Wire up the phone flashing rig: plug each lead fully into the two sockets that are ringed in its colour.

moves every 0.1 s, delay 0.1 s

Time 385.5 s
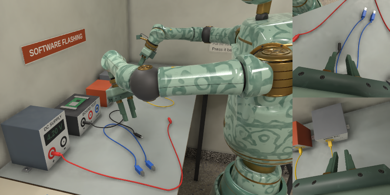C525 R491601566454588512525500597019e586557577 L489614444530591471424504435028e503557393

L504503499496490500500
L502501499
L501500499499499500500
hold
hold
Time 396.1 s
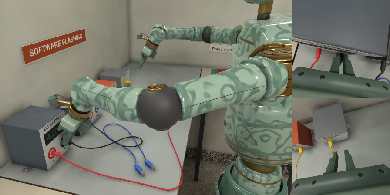C525 R492601566453588512525500597019e586557577 L436620415457590513528500596011e509556357

L493500500
L497499500500500502500
L499499499
L501499500500500501500
L501499500
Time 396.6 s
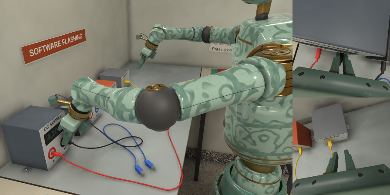C525 R491602566454588512525500597019e586557577 L436620415457589512528500596011e509556356

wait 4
L502499499
hold
hold
L502498499500500499514
hold
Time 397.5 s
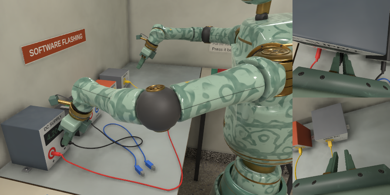C525 R491602566454588512525500597019e586557577 L436620415456589512528500596011e509556356

L503493499500500500500
L506488498
L510480497
L514474496500500500504
L515473495498503498500e505481488
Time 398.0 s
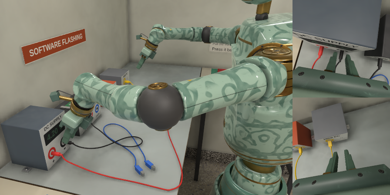C525 R491602566454588512525500597019e586557577 L439615414456589512528500596025e510553353

L517477493496506496500
L528481488494509494500
L542484483493512492500
L551489479492514490500
L553496478492514490500
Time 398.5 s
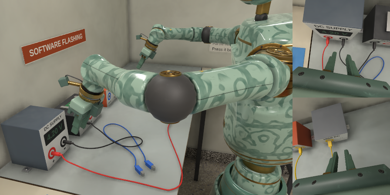C525 R491602566454588512525500597019e586557577 L452603408464593510540505591029e514545344

L554502477493514490500
L554505477493515490500
L554508478494516489500
L552512479495515489500
L551519479495515489500
